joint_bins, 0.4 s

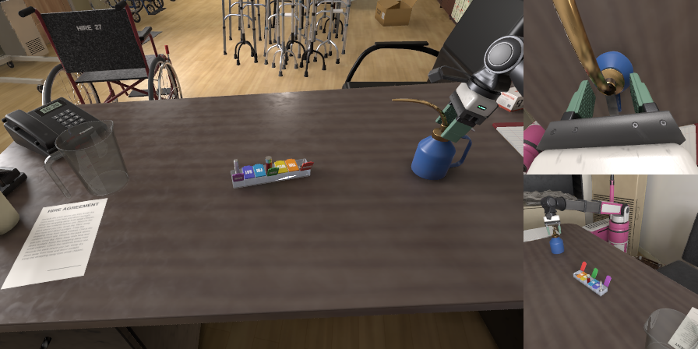R joints 86 103 151 165 17 -93 123, 59 -857 135, 30 -14 -94, -44 -90 -1, 56. Camera 620 -332 559, -13 -75 -65, -97 22 -5

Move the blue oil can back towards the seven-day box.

127 126 128 128 128 130 128 153
